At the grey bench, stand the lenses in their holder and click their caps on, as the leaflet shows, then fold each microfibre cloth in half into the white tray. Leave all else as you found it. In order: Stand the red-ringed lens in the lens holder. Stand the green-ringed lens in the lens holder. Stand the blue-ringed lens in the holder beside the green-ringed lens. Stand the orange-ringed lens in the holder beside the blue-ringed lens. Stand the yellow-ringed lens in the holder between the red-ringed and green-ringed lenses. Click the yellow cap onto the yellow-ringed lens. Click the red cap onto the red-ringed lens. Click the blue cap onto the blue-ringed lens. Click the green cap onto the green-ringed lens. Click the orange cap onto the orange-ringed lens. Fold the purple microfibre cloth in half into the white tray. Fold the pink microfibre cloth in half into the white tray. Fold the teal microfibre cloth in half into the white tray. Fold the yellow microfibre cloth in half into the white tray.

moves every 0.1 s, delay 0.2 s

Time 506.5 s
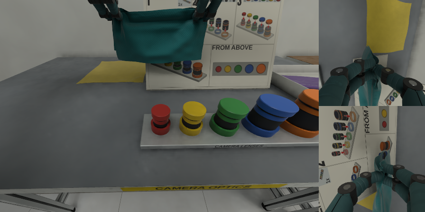C540 R527495330500591542500542409000t500510640i512524645m488523645e598452288 L479498325500591542500458591000t500512644i512498645m488499645e406457287 E500540

B498459501
B498459501
B497459502
B497460502
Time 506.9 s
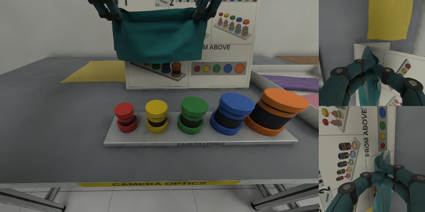C539 R527494332499591542501542409000t500510640i512524645m488523645e602451290 L479498326500591542499458591000t500512644i512498645m488499645e409456288 E500540

B497460501
B498460501
B498460502
B497461502
